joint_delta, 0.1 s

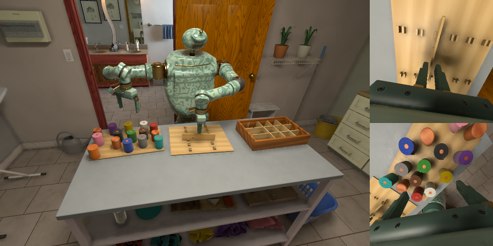R joints 98 89 -72 116 -132 133 -161, 371 -451 1032, -1 0 -100, -65 -76 1, 110. L joints 96 -1 -93 72 120 -104 4, 500 -62 907, 0 0 -100, -98 21 0, 16. Torso joints 279. Base. Camera 1300 -377 1492, -82 23 -53, 25 97 2

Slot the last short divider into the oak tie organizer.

R500500500500501500500500 L495501499503490507498500 B500500500
